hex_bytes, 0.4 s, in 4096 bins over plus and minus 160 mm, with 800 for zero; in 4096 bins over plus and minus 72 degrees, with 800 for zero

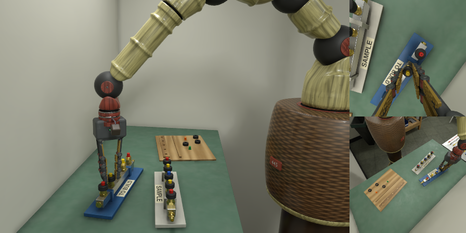R -188 401 851, 0 100 -1, -90 0 -44, 27. Base. Camera 1333, 1 24 97, 100 -3 0

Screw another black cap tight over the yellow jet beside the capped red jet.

8048038027FB7FEC0FDE5800800800
